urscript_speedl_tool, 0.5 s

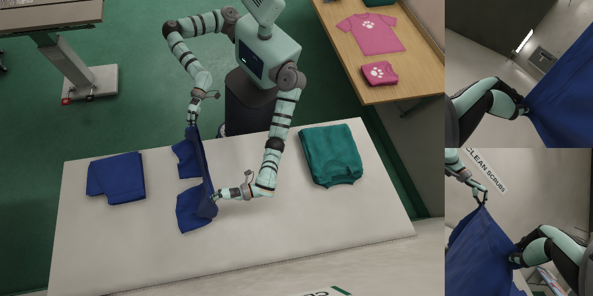R -133 807 441, -17 78 -60, -32 -62 -72, 0, tips 14 31 105, 19 42 106, 3 36 104. L -36 806 116, -69 69 -20, 68 72 14, 0, tips 16 -32 105, 19 -44 106, 4 -34 103. Base. Camera 1147, 0 93 37, 100 0 0

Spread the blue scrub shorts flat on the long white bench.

speedl(in_tool([-0.056, 0.029, 0.018, 0.00, 0.00, 0.00]), a=5) # right
rq_move(255) # right
set_thumb([0.000, 0.000, 0.000]) # right
set_index([0.000, 0.000, 0.000]) # right
set_middle([0.000, 0.000, 0.000]) # right
speedl(in_tool([0.004, -0.046, 0.049, 0.00, 0.00, 0.00]), a=5) # left
rq_move(255) # left
set_thumb([0.000, 0.000, 0.000]) # left
set_index([0.000, 0.000, 0.000]) # left
set_middle([0.000, 0.000, 0.000]) # left
set_base([-0.059, 0.030, 0.002])
